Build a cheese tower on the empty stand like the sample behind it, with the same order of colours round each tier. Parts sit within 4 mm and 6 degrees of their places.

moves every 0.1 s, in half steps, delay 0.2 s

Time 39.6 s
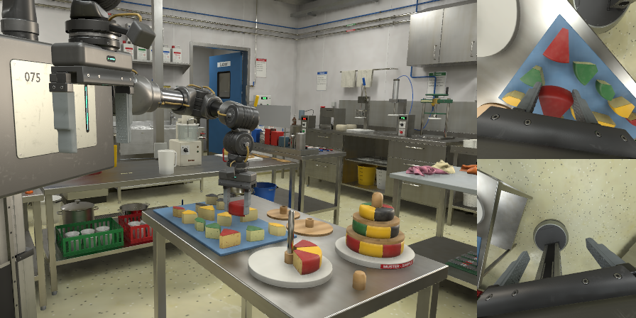C509 R452519382500600500471500404110e429441324 L503589538499600500414499550057e467505586

L538506369500540500500e608460388
L528506369500536500500e592468385
L517508365500532500500e583484379
L508510367500528500500
L510518369498518500500
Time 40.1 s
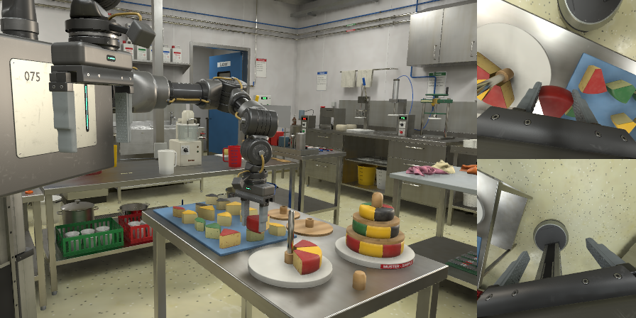C509 R452519382500600500471500404110e429441324 L514591506500600500435500576057e494498561

L513530380498508500500
L522546415
L527554449
L524546483
L516532501
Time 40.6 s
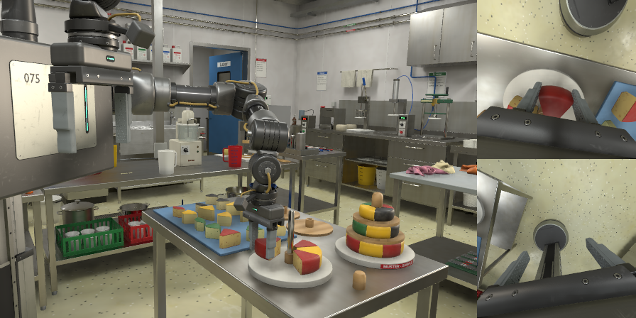C509 R452519382500600500471500404110e429441324 L518599479500600500444500583057e508502534

L509514506
L503506505500502498500
hold
hold
hold
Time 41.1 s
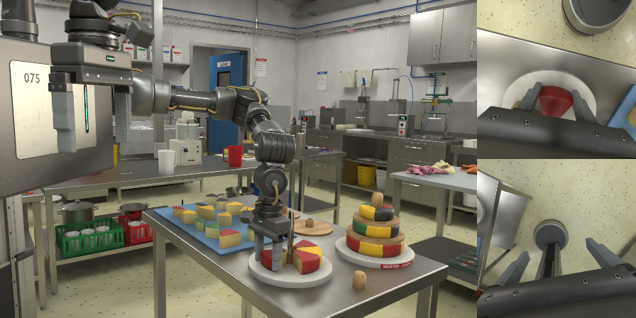C509 R452519382500600500471500404110e429441324 L521604478500600500445500583057e509507530

L502500502500500500516
hold
hold
hold
hold
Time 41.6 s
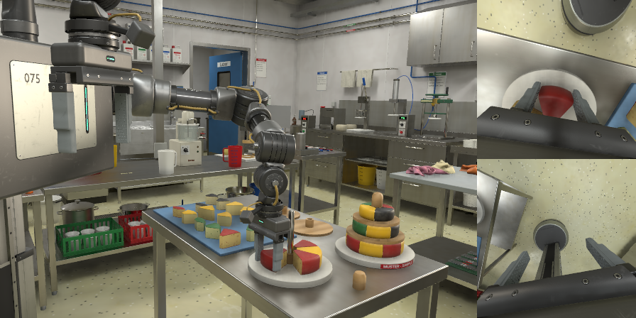C509 R452519382500600500471500404110e429441324 L521604478500600500445500583068e509507530

L498500500
L498490500500498500500
L497470497
L492438500500496502500
Re502500500 L482404506498494502500e495428523
L473398529497486503500e486416546
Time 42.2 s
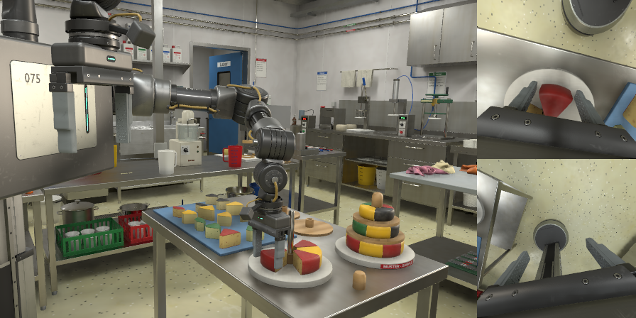C509 R452519382500600500471500404110e429441324 L521601478500600500444500583073e509505531

L464422556497480505500e475432570
L457460587496470507500
L454486609492460509500
L451502622490450510500
L449506624487444512500
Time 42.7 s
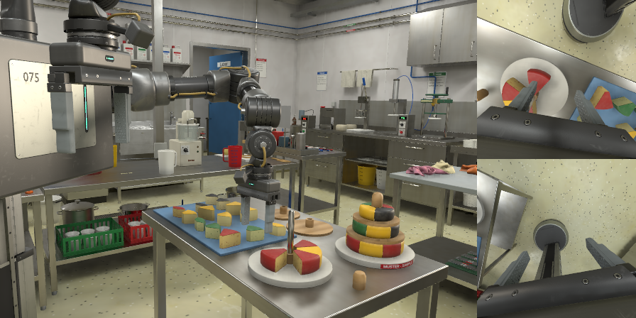C509 R452519382500600500471500404110e429441324 L513583490497600497431500572073e504491544

L449506622486440509500
L450504620484436509500
L452504621484434507500
L454504621485436505500
L454506621483436503500
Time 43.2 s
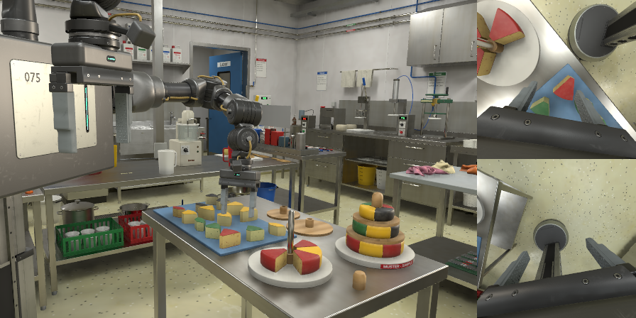C509 R452519382500600500471500404110e429441324 L500584520495598482405500531073e478496578

L455506623482436500500e317530571
L455504623484436499500e319534551
L455504623484440497500e332534531
L454504627486444497500e341530515
L456504630487450495500e358522502
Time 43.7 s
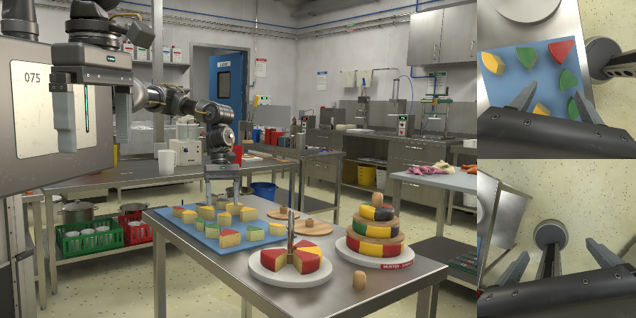C509 R452519382500600500471500404110e429441324 L489585549508594468403500477073e436503598

L456506628491460496500e385514494
L454510627495470497500e414504492
L457522614497482497500e444502492
L466534591
L479538559
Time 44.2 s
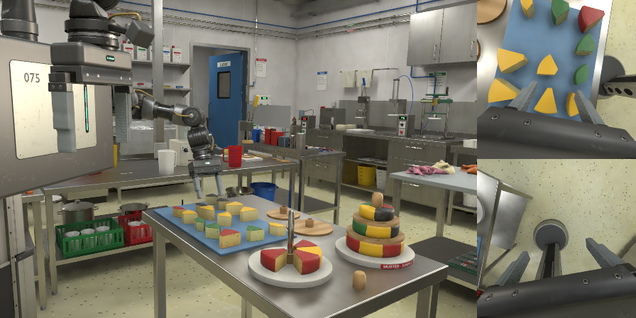C509 R452519382500600500471500404110e429441324 L477587580523591465417500445073e404508599

L490536528
L498526508
L500512498502500500500
L500502498
hold
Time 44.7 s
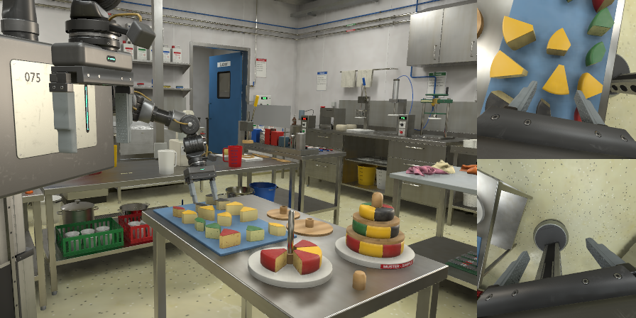C509 R452519382500600500471500404110e429441324 L473595591524590465418500443073e401509598

hold
L498524500
L498548500
L498558500e511526498
L500548500500500500482e511526498
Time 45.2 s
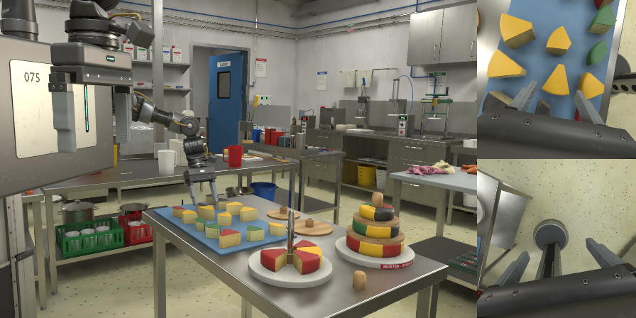C509 R452519382500600500471500404110e429441324 L473598590524591465418500443073e402509598

L500530500
hold
hold
L500496498
L500480498500498500496
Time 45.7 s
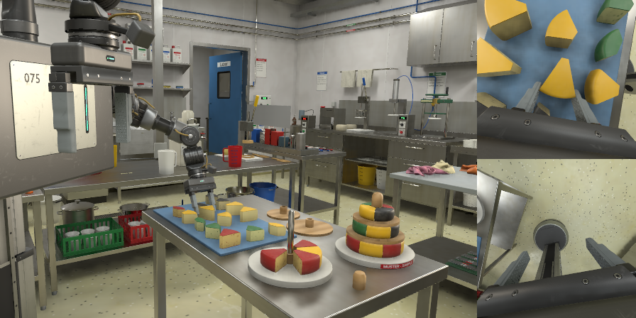C509 R452519382500600500471500404110e429441324 L473606590524591465418500443059e404513598

L504456493500496500500
L515426468500488500500
L530408437500478500500e474492496
L546420408500464500500e484508497
L556446389500452500500e509524498
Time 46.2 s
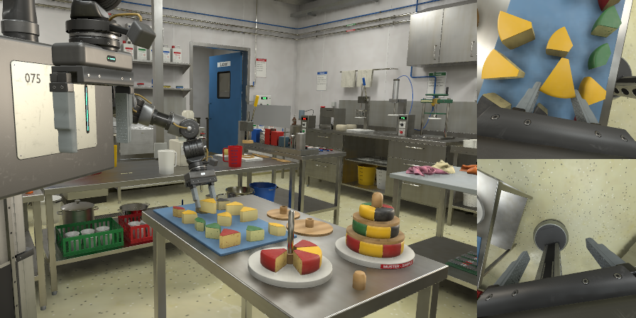C509 R452519382500600500471500404110e429441324 L475596587526591467421500439058e401511598

L562474382498442500500
L563488380498436498500
L562500382498430498500
L559504388498428500500
L550504402498432500500e690436490
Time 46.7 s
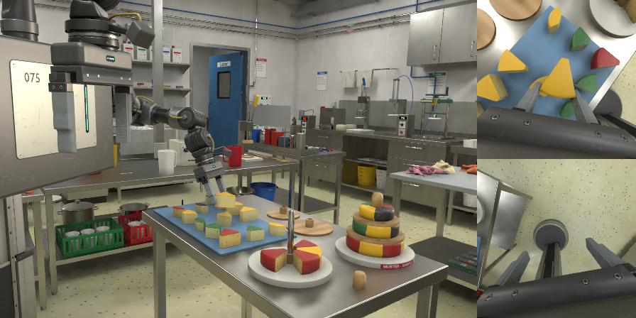C509 R452519382500600500471500404110e429441324 L489587560538591482455501411058e406514598

L541506415500438500500
L536506418498442500500
L535504424498446500500
L534504426498448502500
L532502425500446500500
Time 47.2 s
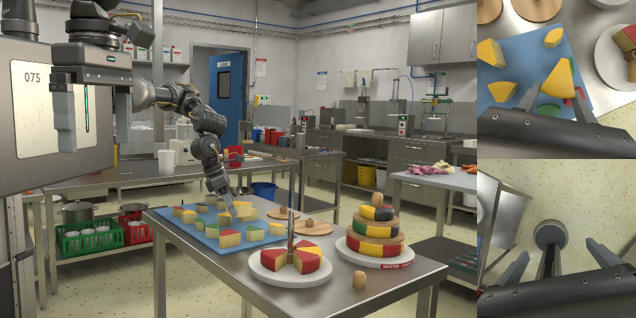C509 R452519382500600500471500404110e429441324 L500588538542591503507500400058e451502594

L533500421502442500500
L535498415502440500500e653462293
L535498405502436500500e617446288
L535494393500430500500e584442283
L535490383500428498500e553440291
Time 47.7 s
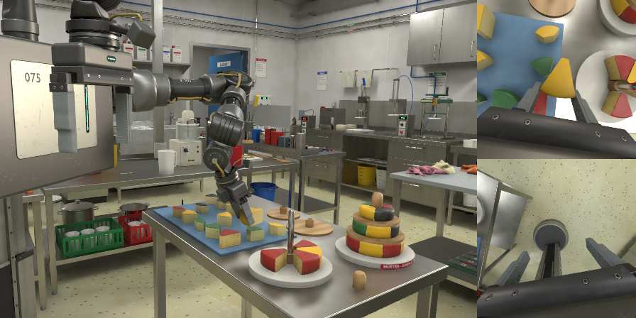C509 R453519382500600500471500404110e429441324 L509589519536591521551500414058e497494556

L537490375500428500500e528462320
L538492369500432500500e513484345
L538496369500438500500e502502365
L539500373498448500500e491502361
L545502377498460500500
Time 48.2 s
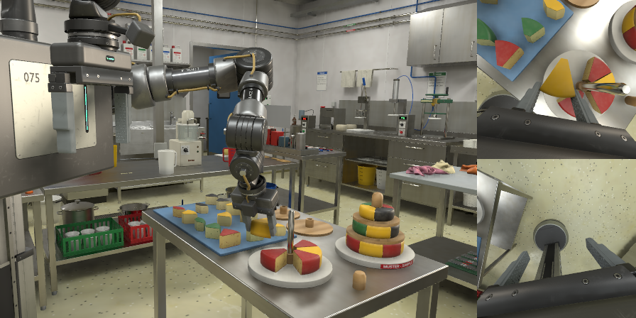C509 R452519382500600500471500404110e429441324 L518587490518590539590501457058e511483509

L547508396498476498500
L543516423500488498500
L537520461
L526520495
L513516515
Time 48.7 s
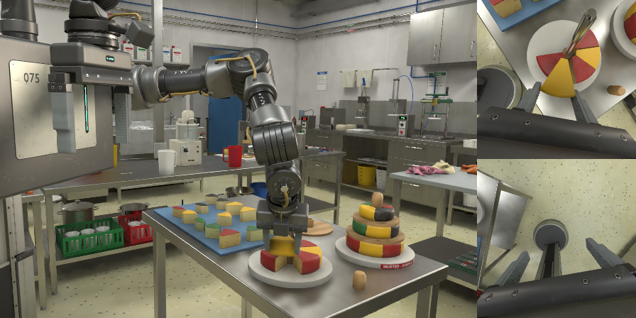C509 R452519382500600500471500404110e429441324 L529590465508590542598500481058e508487481

hold
hold
L500498500
hold
L502502500
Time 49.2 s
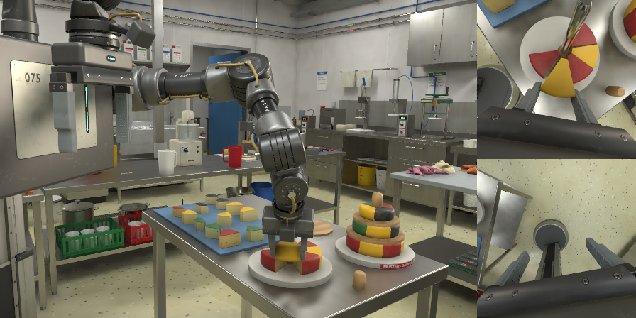C509 R452519382500600500471500404110e429441324 L532592466508591542598500481058e508490480

L501518504
L501536506
L501550506
L501550504
L499540504
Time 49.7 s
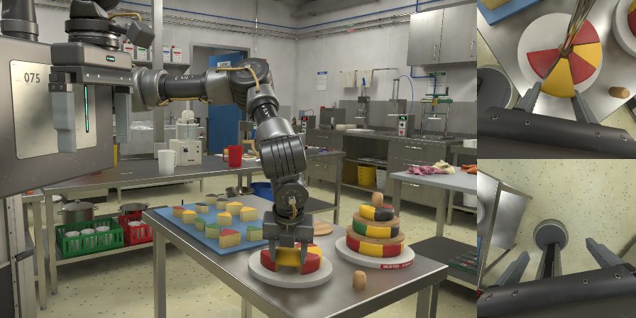C509 R452519382500600500471500404110e429441324 L532597467508590542598500481058e509493480

L499524504500500500514
L500512502
hold
hold
L500500498
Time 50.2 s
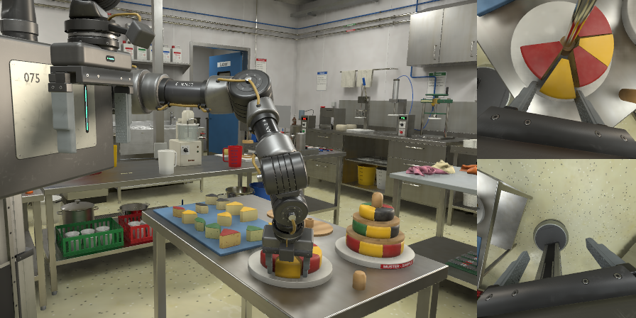C509 R452519382500600500471500404110e429441324 L532604467508590542598500481072e509500479

L496498481
L490496461500500500460
L492498463500500500460e487498465
L496498481500500500460e494498480
L498500498500500500467e499498496
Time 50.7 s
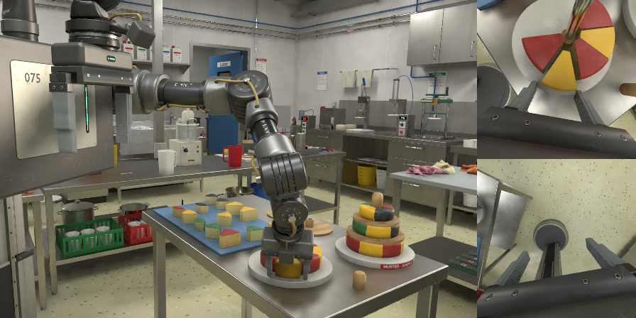C509 R452519382500600500471500404110e429441324 L531604463508591542598500481066e508501476

L500498502
hold
hold
L500500498
L500500500
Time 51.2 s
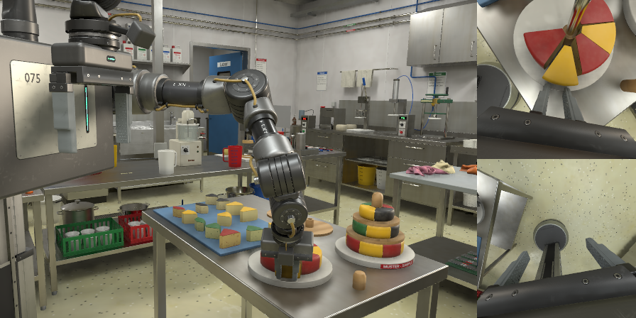C509 R452519382500600500471500404110e429441324 L531604462508591542598500481026e507500474

L502500511
L505500524
L506500528
L505500526
hold
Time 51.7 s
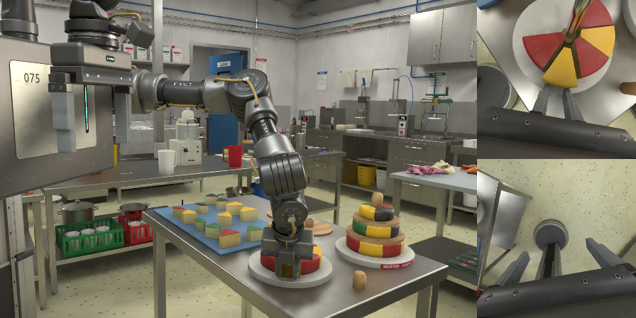C509 R452519382500600500471500404110e429441324 L532604464508591542598500481026e507500476

L503500507
hold
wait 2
L497480495
L493460492
L487430501498500500500
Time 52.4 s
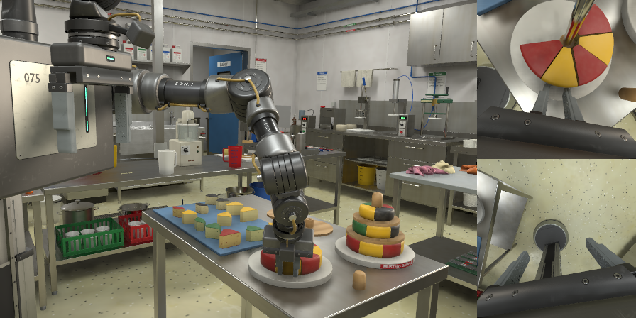C509 R452519382500600500471500404110e429441324 L532604467508590542598500481026e508500478

L477418524498502500500
L470426563496504501500e512422586
L463452598493508503500e513436621
L463478625489510504500e509456647
L462496631487514505540e501474658
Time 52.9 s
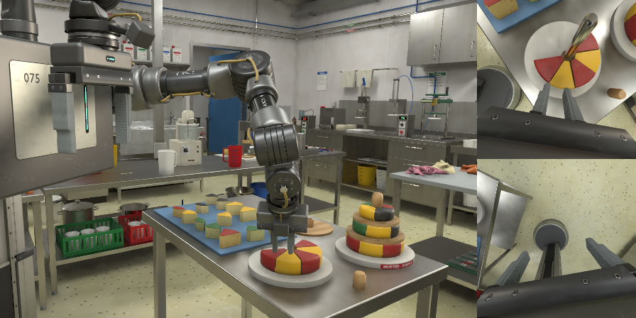C509 R452519382500600500471500404110e429441324 L528589470509591540598499479026e510486487

L464508631486514507500e490494670
L464512629484516507500e475516683
L468512630484518507500e457524691
L470510629482518506500e434534694
L474510631484518507500e412536692
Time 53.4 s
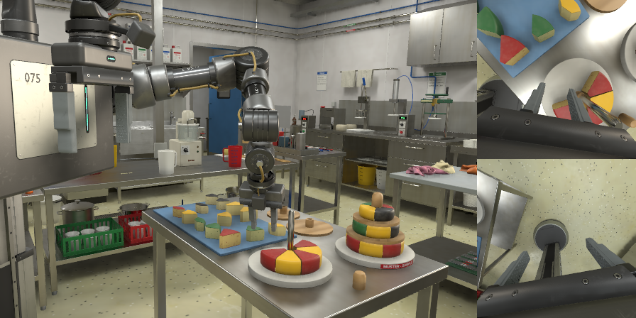C509 R452519382500600500471500404110e429441324 L519587501509595529595500468051e508481527

L475508634484518507500e391546681
L481504635484518509500
L485500636486516509500
L492498633486516509500
L498494633488516508500
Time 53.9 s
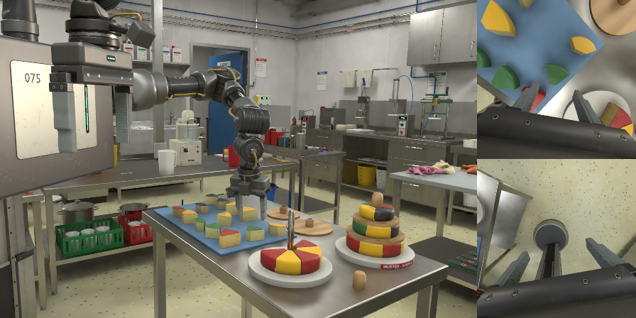C509 R452518382500600500471500404110e429441324 L512589533507599513589500454066e485490571

L506488632488514508500
L512488636490512506500
L517496632493510505500
L518506627
L515524601
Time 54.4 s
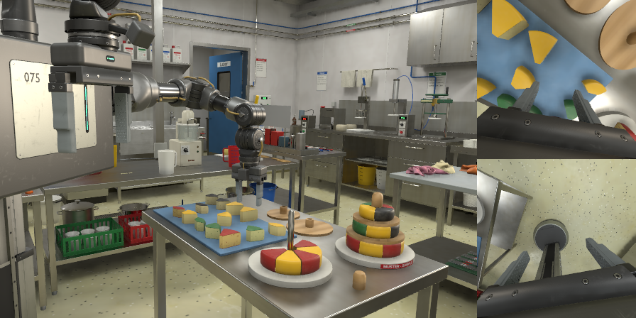C509 R452519382500600500471500404110e429441324 L512588566501600501583500444066e460497590

L509538572502502500500
L506542538
L503532515
L500518500
hold
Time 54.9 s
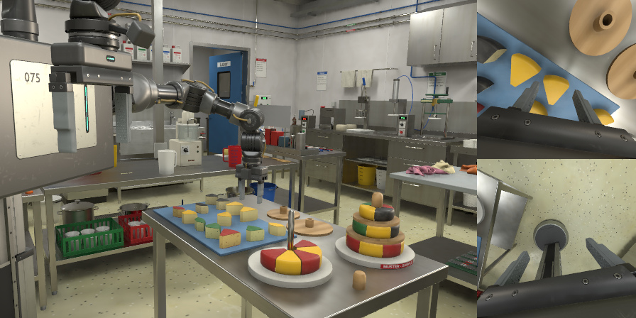C509 R452519382500600500471500404110e429441324 L514594588500600499581500441066e459499591

hold
hold
hold
L502522498500500500503
Re500500502 L500544498e514516493
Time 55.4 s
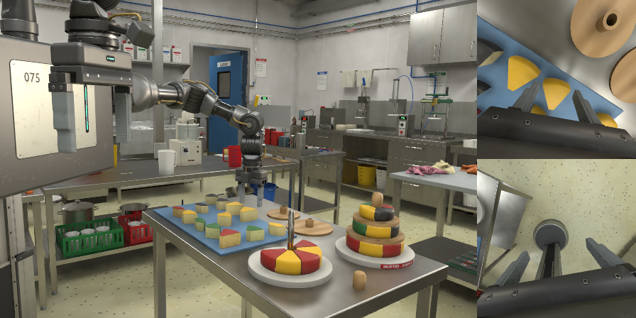C509 R452519382500600500471500404110e429441324 L514596588500600500581500441066e460499590

L500554498
L498544500500500500486
L502526498
hold
L500500500
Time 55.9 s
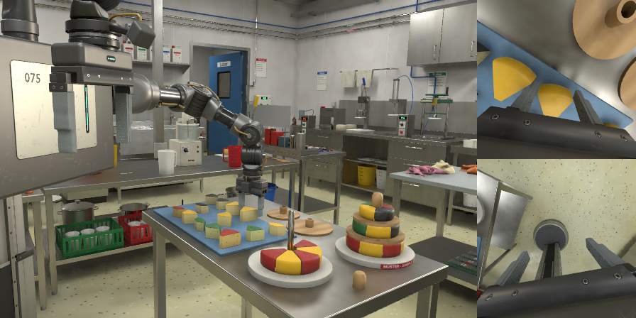C509 R452519382500600500471500404110e429441324 L514606588500600500581500441069e463502588

L500496500
L501482494
L506464481
L516450444500494500500
L527446403500488500500
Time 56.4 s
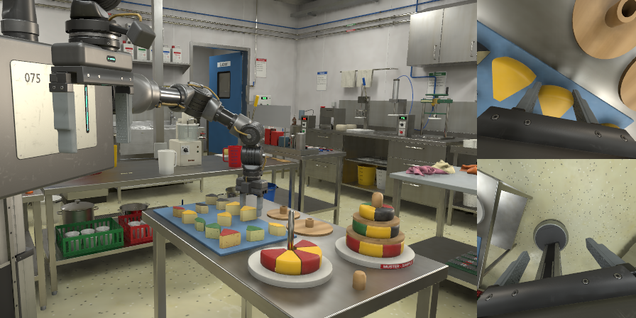C509 R453519382500600500471500404110e429441324 L515604588500600500581500441059e463502588

L537456375500482500500
L539470365500476500500
L540482361500472502500
L542486362500470502500e581486436
L546488361500468500500
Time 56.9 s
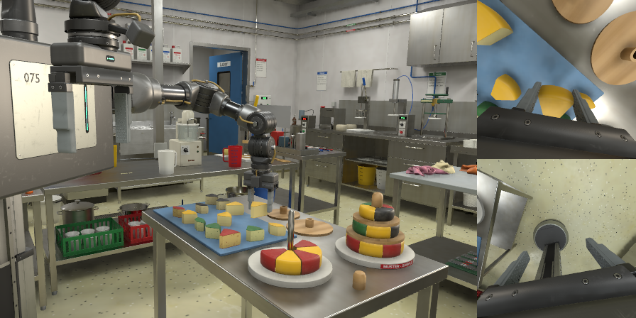C509 R452519382500600500471500404110e429441324 L522594562500600500588500453059e469499585

L550488361500470500500
L551490366500472500500
L552490372498478500500
L545494387498484500500
L534500407
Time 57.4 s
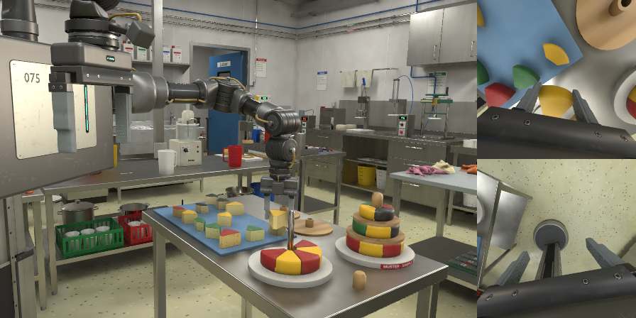C509 R452519382500600500471500404110e429441324 L535592529500600501597500475059e490498566

L520504437
L509506459
L500504482
hold
hold
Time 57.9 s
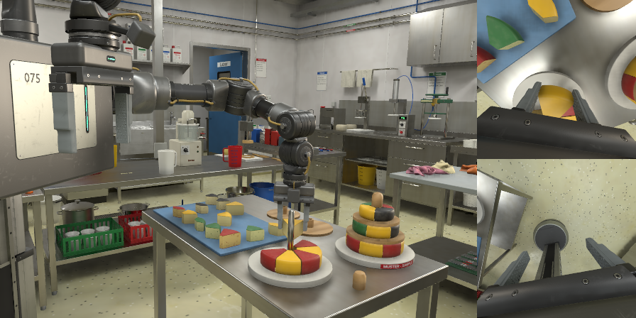C509 R452519382500600500471500404110e429441324 L541592511500600500598500480059e501499550

hold
hold
L498520498
L499540496e506518489
L497552493e507524485
L499548494e505520487
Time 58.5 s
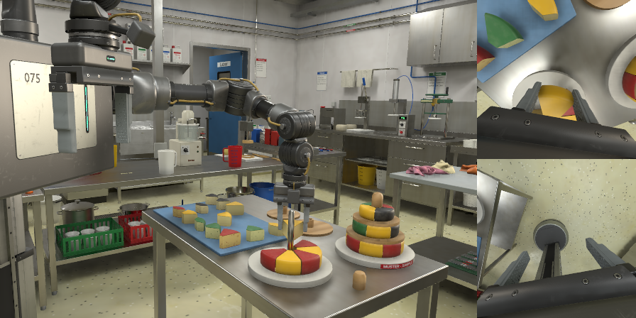C509 R452519382500600500471500404110e429441324 L541593511500600500598500480059e501500550

L499536496e504520491
L498524498500500500514
L498512498
hold
hold
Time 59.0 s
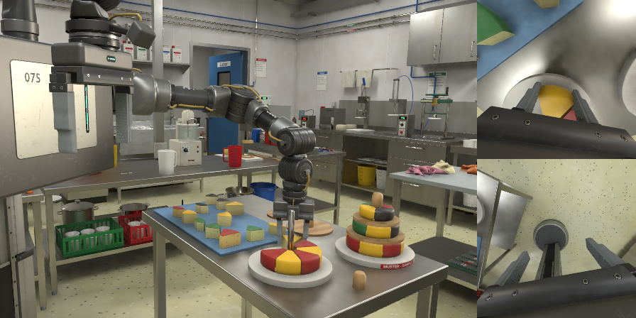C509 R452519382500600500471500404110e429441324 L541604510500600500598500480059e502505547

L500498502
L504498519
L507498534500500500460
L506498530500498500460
L501498513500500500460
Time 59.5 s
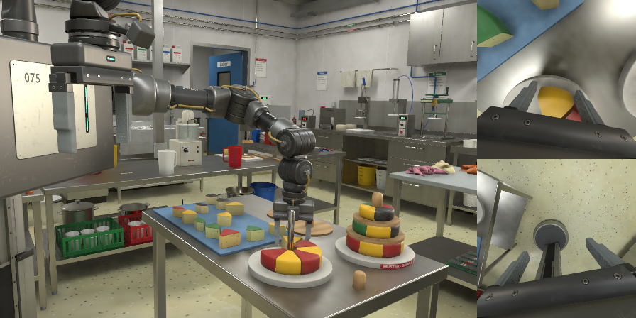C509 R452519382500600500471500404110e429441324 L541604512500600500598500480073e502505547

hold
L500500500500500500467
hold
L500500500
hold
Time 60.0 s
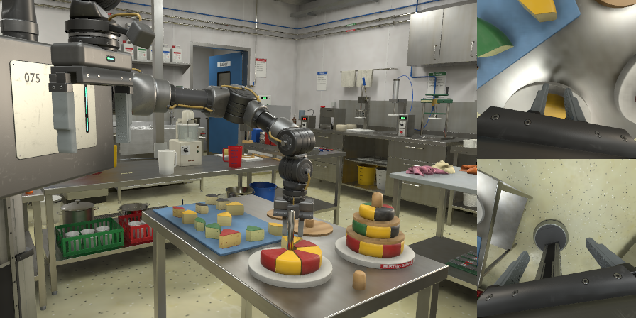C509 R452519382500600500471500404110e429441324 L542604515500600500598500481026e501505549

L498500498
L496500489
L494500478
L495500476
L496500481
